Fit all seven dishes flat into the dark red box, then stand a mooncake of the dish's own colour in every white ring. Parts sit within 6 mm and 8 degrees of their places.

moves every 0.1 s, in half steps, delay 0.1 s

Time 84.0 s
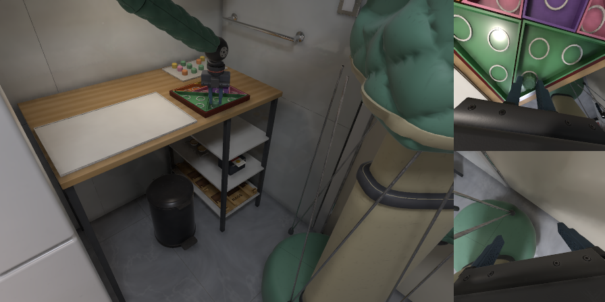C538 R691742409500592540600501499110e703585323 L494632498500600500600500495032e427502423

hold
L501484498
L502462501
L497454517
L489462542
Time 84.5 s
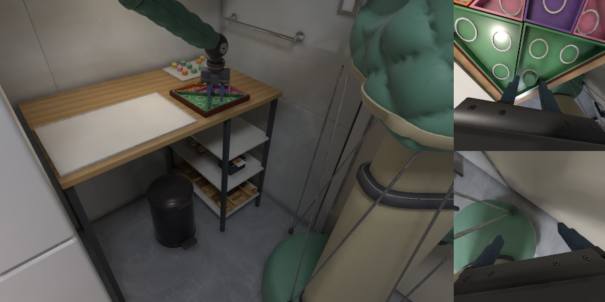C538 R691742409500592540600501499110e703585323 L493628498500600500600500495040e427500421

L478478573
L469490603
L461496624e508540556
L457498635e511542567
L457496638
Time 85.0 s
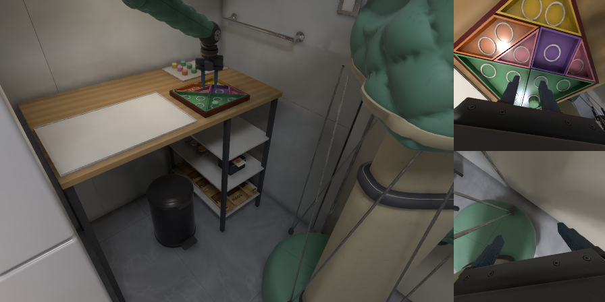C538 R691742409500592540600501499110e702585323 L487624519500600500600500495040e428505428

L457496638
L458496633
L458496633
L458496633
L457496635e536538591
